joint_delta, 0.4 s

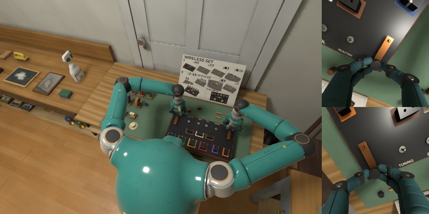R joints 93 76 -90 110 -86 71 164, 438 -272 100, 0 0 -100, 36 93 0, 17, tips 0 -20 145, 12 13 146, -12 14 146. L joints 95 44 -81 103 -91 81 -165, 436 62 104, 0 0 -100, -45 89 0, 17, tips 0 20 145, 12 -14 147, -12 -14 146. Torso joints 471. Base. Camera -171 -143 1118, 50 27 -82, 36 -93 -8

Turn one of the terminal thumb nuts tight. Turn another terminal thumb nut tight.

R501504501502501501260508t500495500i500504500m500505500 L499500504503498504740508t500505500i500495500m500495500 B500500500
